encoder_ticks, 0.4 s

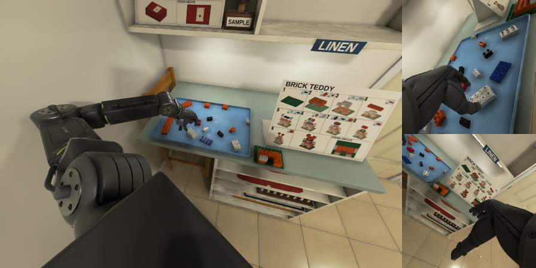R joints 4 99 29 141 101 -72 35, 351 -240 296, 0 0 -100, 92 39 0, 81, tips 13 -10 103, 18 89 104, 3 90 105, -11 90 102, -24 88 86. L joints 130 104 -142 120 65 -48 18, 416 407 63, 0 0 -100, -99 14 0, 27, tips 13 -12 104, 13 -66 105, 5 -36 62, -9 -34 55, -18 -33 50. Torso joints 632. Base. Head 43 49. Camera 109 54 540, 48 45 -75, 68 -73 0
2097,3169,2373,3658,3194,1232,2447,81,13,-10,103,18,89,104,3,90,105,-11,90,102,-24,88,86,3522,3228,437,3416,2792,1507,2253,27,13,-12,104,13,-66,105,5,-36,62,-9,-34,55,-18,-33,50,632,0,0,2048,2536,2601

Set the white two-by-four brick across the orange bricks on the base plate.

2097,3169,2373,3658,3194,1232,2447,81,13,-10,103,18,89,104,3,90,105,-11,90,102,-24,88,86,3491,3187,364,3385,2734,1609,2309,27,13,-12,104,13,-67,105,5,-37,62,-9,-34,55,-17,-33,50,632,0,0,2048,2535,2602
